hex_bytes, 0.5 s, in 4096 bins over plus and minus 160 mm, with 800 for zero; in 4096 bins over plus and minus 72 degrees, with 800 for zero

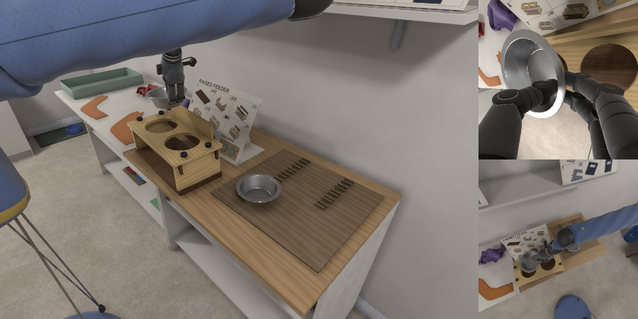R -247 368 967, -21 88 43, 43 48 -76, 0, tips 0 -10 176, 15 9 177, -15 9 177. Base. Camera 685, 0 56 83, 100 0 0

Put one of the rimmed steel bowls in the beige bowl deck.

73D7B6C1E7B67346CCFFF800800800800800800800800800800800800
